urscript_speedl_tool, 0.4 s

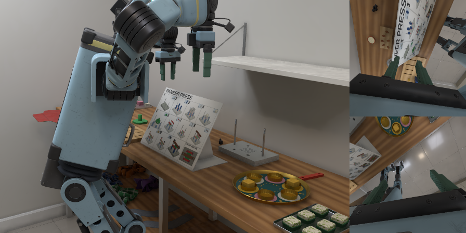R 85 161 1186, 0 100 0, 22 0 -98, 110. L -28 273 1753, 0 100 1, -83 1 -56, 42. Base. Camera 603, 0 25 97, 100 -2 0

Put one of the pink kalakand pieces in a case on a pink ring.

speedl(in_tool([0.000, 0.000, 0.000, 0.00, 0.00, 0.00]), a=5) # right
rq_move(0) # right
speedl(in_tool([0.000, 0.000, 0.000, 0.00, 0.00, 0.00]), a=5) # left
rq_move(157) # left
set_base([-0.019, 0.178, 0.095])
